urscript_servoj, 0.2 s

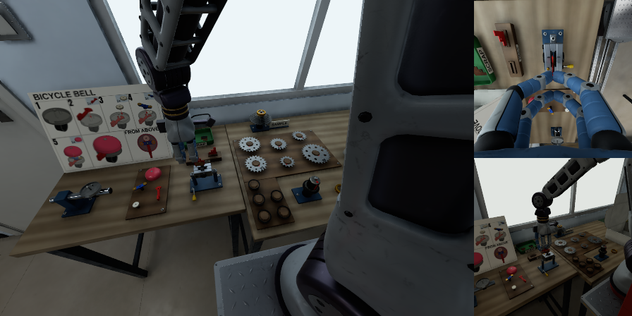R joints -34 13 118 3 48 -149, 671 255 146, -1 4 -100, -100 -1 1, 0, tips 19 -6 145, 18 6 146, -18 6 145, -18 -4 145. Torso joints 342. Base. Camera 312 174 504, 67 -13 -73, -20 -98 0
servoj([-0.5876, 0.2322, 2.0652, 0.0482, 0.8344, -2.5944])
rq_move(255)
set_thumb([0.019, -0.006, 0.145])
set_index([0.018, 0.006, 0.146])
set_middle([-0.018, 0.006, 0.145])
set_ring([-0.018, -0.004, 0.145])
set_torso([0.342])
set_base([0.000, 0.000, 0.0000])

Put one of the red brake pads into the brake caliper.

servoj([-0.5294, 0.2143, 2.1024, 0.1737, 0.7889, -2.7408])
set_thumb([0.019, 0.009, 0.137])
set_index([0.018, -0.016, 0.133])
set_middle([-0.018, -0.015, 0.133])
set_ring([-0.018, 0.018, 0.132])
set_base([0.000, 0.000, -0.0002])
